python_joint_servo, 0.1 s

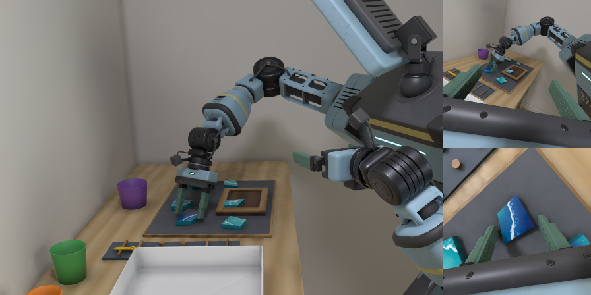R joints -21 123 30 99 -68 36 -11, 575 -373 32, 35 24 -91, 57 -82 0, 66. L joints 71 32 -9 122 -67 71 -27, 432 111 299, 0 -100 -7, -100 0 -2, 110. Torso joints 336. Base. Camera 930 927 567, -32 -91 -25, -94 35 -5
right.servo_j([-0.370, 2.153, 0.520, 1.727, -1.183, 0.629, -0.189])
right.gripper.move(0.066)
left.servo_j([1.245, 0.567, -0.151, 2.122, -1.166, 1.234, -0.470])
left.gripper.move(0.110)
torso.move(0.336)
base.move(0.000, 0.000, 0.000)

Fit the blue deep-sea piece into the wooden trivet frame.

right.gripper.move(0.052)
